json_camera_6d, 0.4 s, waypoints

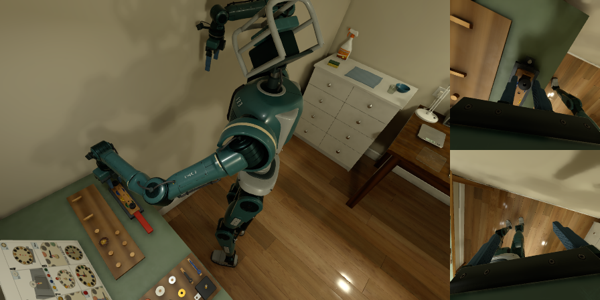R -62 -412 1104, -19 63 75, 29 -70 66, 110. L -481 142 1027, -11 67 74, 58 -56 59, 31. Base. Camera 1810, 11 -67 -73
{"right": {"position": [-0.062, -0.412, 1.104], "rotation": [-0.940, -0.337, 0.052, 0.287, -0.698, 0.656], "gripper": 0.110}, "left": {"position": [-0.481, 0.142, 1.027], "rotation": [-0.805, -0.496, 0.325, 0.583, -0.557, 0.592], "gripper": 0.031}, "base": [0.000, 0.000, 0.000]}

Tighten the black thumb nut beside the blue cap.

{"right": {"position": [-0.062, -0.412, 1.104], "rotation": [-0.940, -0.337, 0.052, 0.287, -0.698, 0.656], "gripper": 0.110}, "left": {"position": [-0.481, 0.141, 1.026], "rotation": [-0.950, 0.137, -0.280, -0.288, -0.732, 0.618], "gripper": 0.031}, "base": [0.000, 0.000, 0.000]}
